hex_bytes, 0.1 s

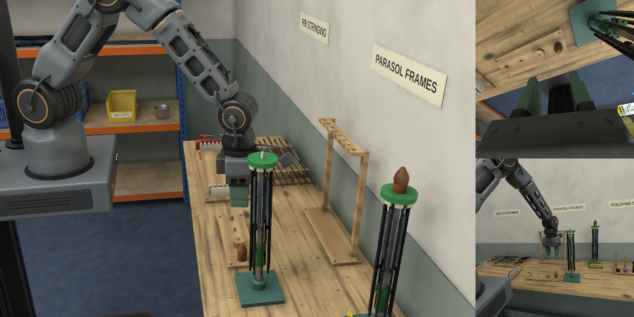R 6 483 886, 2 100 0, -5 0 -100, 44. Camera 654, 0 41 91, 100 0 0

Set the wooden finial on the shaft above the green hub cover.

80D81F92C7FC7F380D890
